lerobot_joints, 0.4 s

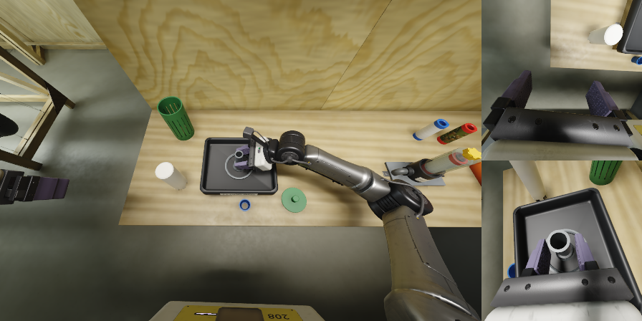R joints 53 35 -66 115 -102 51 -20, 449 6 126, 7 80 -60, 100 -6 3, 44. L joints 50 107 -28 139 -72 85 34, 291 407 317, 23 -4 -97, -9 -100 2, 94. Torso joints 277. Base. Head 2 66. Camera 219 2 622, 41 1 -91, 3 -100 0
{"right_j1.pos": 53.1, "right_j2.pos": 35.1, "right_j3.pos": -65.9, "right_j4.pos": 115.4, "right_j5.pos": -102.1, "right_j6.pos": 51.2, "right_j7.pos": -19.9, "right_grip.pos": 46, "left_j1.pos": 49.7, "left_j2.pos": 107.1, "left_j3.pos": -28.0, "left_j4.pos": 139.1, "left_j5.pos": -72.1, "left_j6.pos": 84.5, "left_j7.pos": 34.4, "left_grip.pos": 100, "t1.pos": 276.5, "forward.pos": 0.0, "left.pos": 0.0, "turn_left.pos": 0.0, "pan.pos": 1.6, "tilt.pos": 65.9}

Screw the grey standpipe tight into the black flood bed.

{"right_j1.pos": 61.9, "right_j2.pos": 30.9, "right_j3.pos": -71.1, "right_j4.pos": 113.2, "right_j5.pos": -102.0, "right_j6.pos": 65.3, "right_j7.pos": -20.6, "right_grip.pos": 43, "left_j1.pos": 49.7, "left_j2.pos": 107.1, "left_j3.pos": -28.0, "left_j4.pos": 139.1, "left_j5.pos": -72.1, "left_j6.pos": 84.5, "left_j7.pos": 34.4, "left_grip.pos": 100, "t1.pos": 276.5, "forward.pos": 0.0, "left.pos": 0.0, "turn_left.pos": 0.0, "pan.pos": 1.6, "tilt.pos": 65.9}
